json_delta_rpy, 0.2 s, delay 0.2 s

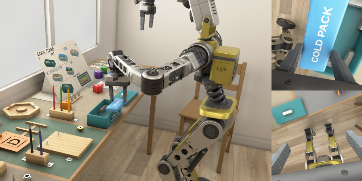R 401 -39 399, 0 0 -100, 0 -100 0, 110. L 347 367 103, -11 4 -99, 98 17 -10, 55. Base. Camera -265 1500 654, 39 -85 -36, -90 -44 6

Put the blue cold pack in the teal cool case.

{"left": {"position": {"x": 19.5, "y": 3.6, "z": -14.0}, "rotation": {"roll": -0.2, "pitch": 0.1, "yaw": -0.5}, "grip": 0.41}}
